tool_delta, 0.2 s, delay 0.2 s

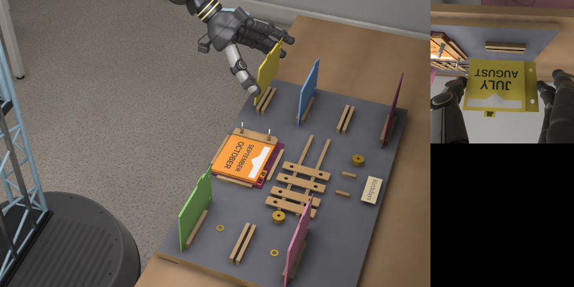R 114 879 1235, 70 63 -33, 41 2 91, 146, tips 0 -86 176, 30 107 170, 0 84 178, -30 107 170. Camera 1002, -1 67 74, 100 1 0

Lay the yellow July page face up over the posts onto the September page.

R497461508516533500485t500504501i500499501m500494501r500498501
